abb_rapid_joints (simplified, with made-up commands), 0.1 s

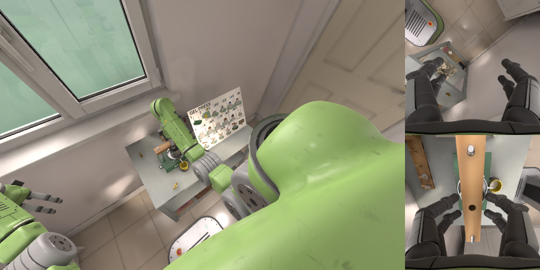R joints -1 4 48 61 121 146 -57, 545 -185 188, 0 0 -100, -100 1 0, 47, tips 18 -32 146, 18 31 146, -18 31 146, -18 -31 146. L joints 20 15 54 45 116 153 -38, 558 374 258, 0 0 -100, 69 73 0, 107, tips 18 62 147, 18 -61 147, -18 -62 147, -18 62 146. Torso joints 776. Base. Camera 93 -44 854, 47 -36 -81, -61 -79 0
T_ROB_R: MoveAbsJ [-1.5,4.0,47.6,60.6,121.1,146.5,-57.1], v10, fine, tool0;
T_ROB_R: g_MoveTo 47.3;
T_ROB_R: Set_thumb [18.3,-32.1,146.0];
T_ROB_R: Set_index [18.4,31.3,145.9];
T_ROB_R: Set_middle [-18.4,31.0,146.0];
T_ROB_R: Set_ring [-18.4,-31.4,145.9];
T_ROB_L: MoveAbsJ [20.4,15.4,54.2,45.2,115.6,153.1,-38.3], v10, fine, tool0;
T_ROB_L: g_MoveTo 107.1;
T_ROB_L: Set_thumb [18.3,61.7,146.8];
T_ROB_L: Set_index [18.4,-61.4,146.9];
T_ROB_L: Set_middle [-18.4,-61.9,146.7];
T_ROB_L: Set_ring [-18.4,62.0,146.2];
Set_torso [776.1];
Set_base [0.0,0.0,0.0];

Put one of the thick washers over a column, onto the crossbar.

T_ROB_R: MoveAbsJ [-1.5,3.5,50.4,59.4,119.1,148.9,-59.1], v150, fine, tool0;
T_ROB_R: g_MoveTo 49.4;
T_ROB_R: Set_thumb [18.3,-32.6,146.1];
T_ROB_R: Set_index [18.4,32.4,146.9];
T_ROB_R: Set_middle [-18.4,33.0,147.0];
T_ROB_R: Set_ring [-18.4,-33.1,146.9];
T_ROB_L: MoveAbsJ [19.8,13.6,55.9,45.7,114.8,154.1,-38.5], v80, fine, tool0;
T_ROB_L: g_MoveTo 108.0;
T_ROB_L: Set_thumb [18.1,62.5,147.0];
T_ROB_L: Set_index [18.4,-61.5,146.8];
T_ROB_L: Set_middle [-18.4,-62.2,146.7];
T_ROB_L: Set_ring [-18.4,61.6,146.2];
Set_base [0.0,-0.1,0.0];
